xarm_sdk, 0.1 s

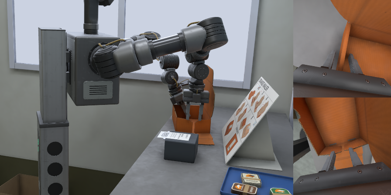R 474 -169 77, -2 1 -100, 92 -38 -2, 43. L 554 53 30, 45 -18 -87, -35 -94 1, 41. Base. Camera -254 -1545 500, 34 92 -22, 94 -33 4
right.set_servo_cartesian([474.1, -169.4, 77.5, -178.8, -0.2, 67.7])
right.set_gripper_position(329)
left.set_servo_cartesian([553.7, 52.9, 30.4, 179.1, -29.0, -19.9])
left.set_gripper_position(318)
base.move(0.0, 0.0, 0.0)

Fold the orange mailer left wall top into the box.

right.set_servo_cartesian([475.0, -169.6, 66.5, -178.4, 0.0, 67.7])
right.set_gripper_position(344)
left.set_servo_cartesian([553.8, 56.1, 59.2, 173.5, -16.2, -21.2])
left.set_gripper_position(349)
base.move(0.1, 0.0, 0.0)
